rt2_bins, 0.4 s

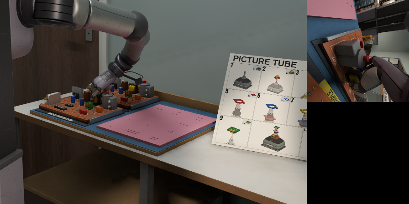R 494 -79 52, 21 46 -86, -93 36 -3, 17, tips 8 19 104, 12 59 105, 5 38 52, -9 36 47. Base. Camera -1056 -799 550, 91 30 -28, 32 -95 3

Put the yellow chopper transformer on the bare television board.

0 120 131 196 128 128 128 122 131 115 128 128 141 128 128 128 132 128 126 133 128 128 128
